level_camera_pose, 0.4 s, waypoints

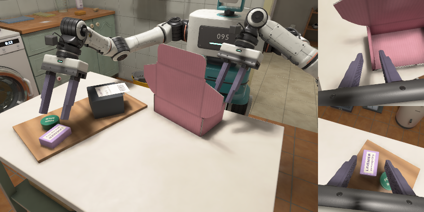R -307 369 539, -21 82 -53, -93 0 36, 70. L 214 356 627, -35 87 -36, -72 0 70, 40. Base. Camera 469, 1 53 85, 100 -2 0
R423592385479582447407500536070 L554589407465587464428500570040 B500500500

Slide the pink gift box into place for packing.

L548602401465587464429500570040
